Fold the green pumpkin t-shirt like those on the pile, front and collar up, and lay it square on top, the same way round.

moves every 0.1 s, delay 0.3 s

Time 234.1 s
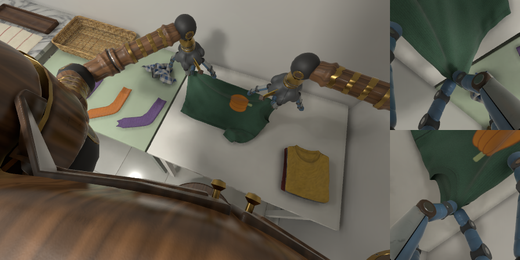C566 R589681369507598519535480591000t500491679i616500677m500511679r376500674e651588279 L493682414507598518468520407000t500508680i616500677m500489679r384500677e398623349

R502467504504500498500 L499468499505502498500
R502466505505500499500 L500466500505502499500e495485507
R503464505505500498500 L501464500505501499500e497484508
R504462505504501498500 L501462502505501498500e498485508
R504462507504501498500 L502462503504501498500e500485509
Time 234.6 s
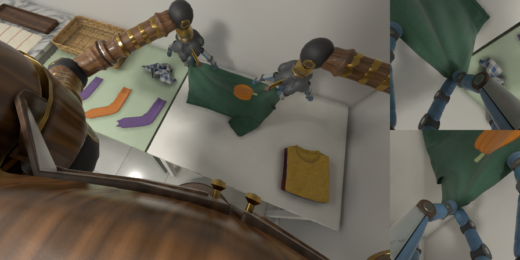C566 R591662372511596528535470589000t500491679i616500677m500511679r376500674e654579278 L493663415511595528466530411000t500508680i616500677m500489679r384500677e394618350

R504462508505500498500 L502462505504500498500e502484510
R505465509505500498500 L503465508505500499500e502485510
R506470510505500498500 L504469509505501499500e504486510
R506476512504500499500 L505475509504501498500e504487509
R506482513503500499500m500466474 L505481510503500498500e505491507
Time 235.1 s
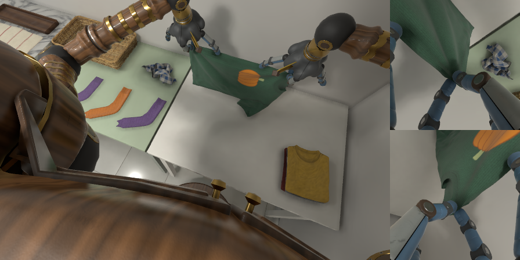C566 R593642377514592536534461586000t500491678i616500677m500511679r376500674e655568277 L494643417514592536467539414000t500508680i616500677m500489679r384500677e392609354

R507487515503500499500 L505486514503500499500e508493508
R508490518 L507490517e510492510
R509493519 L508492519
R509494519501500499500 L508493519502500500500
R508496517 L507495517
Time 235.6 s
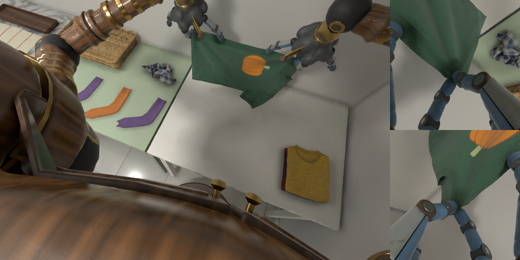C566 R597632385516590541533456583000t500492678i616500677m500511679r376500674e655562278 L497632425517590541467544417000t500508680i616500677m500489679r384500677e393603359

R506497514e496499508 L505497513
R503498507501500500500 L503498507501500499500
hold
hold
R500498498501500500500
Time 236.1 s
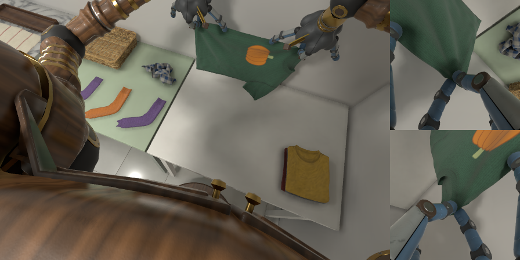C566 R601630394517589542533455583000t500492678i616500677m500512679r376500674e653561282 L501630434517589542466545417000t500508680i616500677m500489679r384500677e398600362

hold
L500499499
hold
hold
hold
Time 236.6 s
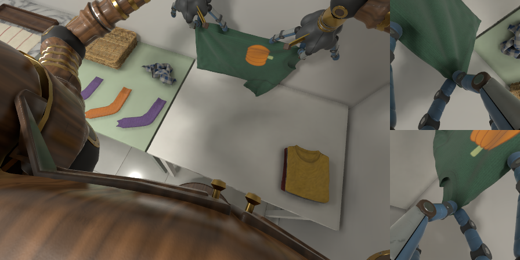C566 R601630395517589542533454583000t500492678i616500677m500512679r376500674e653561282 L501630434517589543467546418000t500508680i616500677m500489679r384500677e399600363

hold
hold
hold
hold
hold
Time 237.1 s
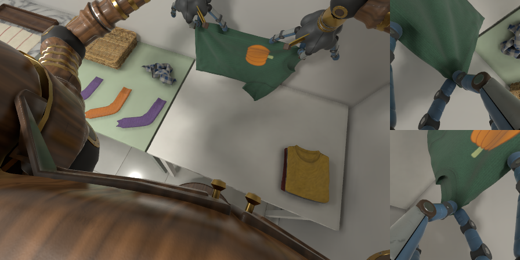C566 R601630395517589542533454583000t500492678i616500677m500512679r376500674e653561282 L501630434517589543467546418000t500508680i616500677m500489679r384500677e399600363

hold
Rr495500497
hold
hold
hold
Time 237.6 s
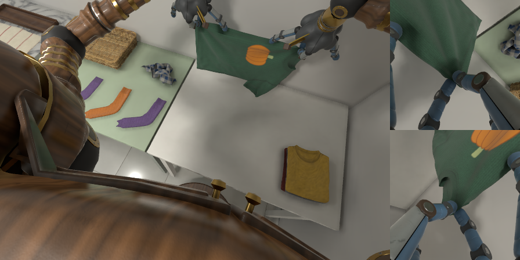C566 R601630395517589542533454583000t500492678i616500677m500512679r376500674e653561282 L501630434517589543467546418000t500508680i616500677m500489679r384500677e399600363

hold
hold
hold
hold
hold
